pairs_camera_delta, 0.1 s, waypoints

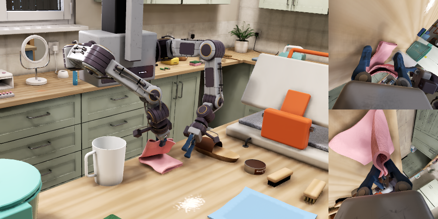R -14 122 1474, 4 63 78, -56 -63 54, 4. L 89 163 1521, -45 81 -37, -20 -50 -84, 50. Base. Camera 671, 6 -95 -31

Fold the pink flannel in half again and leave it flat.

R: position x=+1 y=+2 z=-1 rotation rx=+0.2 ry=+0.1 rz=+0.2 grip=-4 | L: position x=-1 y=+1 z=+0 rotation rx=-0.1 ry=+0.4 rz=+0.1 | base forward=+0 left=+0 turn_left=+0.0
